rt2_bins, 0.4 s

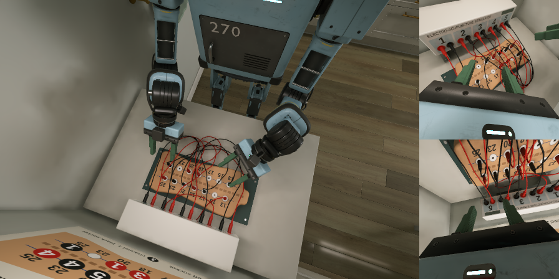R 471 -145 199, 63 0 -77, 0 100 0, 59. L 469 78 195, 56 -56 -61, -70 -71 0, 60. Base. Camera 580 85 836, -30 -14 -94, -31 95 -5

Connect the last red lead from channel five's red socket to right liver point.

1 128 128 128 128 128 128 117 128 128 128 128 128 128 116 128 128 128
